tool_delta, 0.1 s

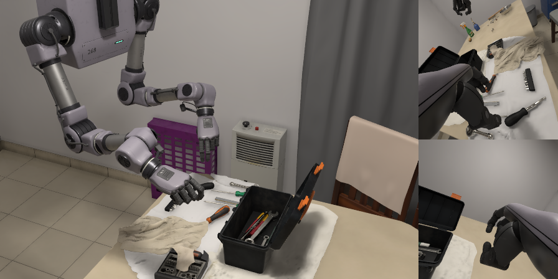R -44 882 1238, 48 87 -6, 69 -42 -58, 10, tips 15 29 108, 22 64 110, 5 44 74, -11 40 66, -27 37 60. L -20 999 1714, 1 100 0, -12 0 99, 59, tips 15 -10 124, 24 -84 125, 5 -84 125, -11 -40 66, -27 -38 59. Base. Camera 1168, 0 48 88, 100 0 0

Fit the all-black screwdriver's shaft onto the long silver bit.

done
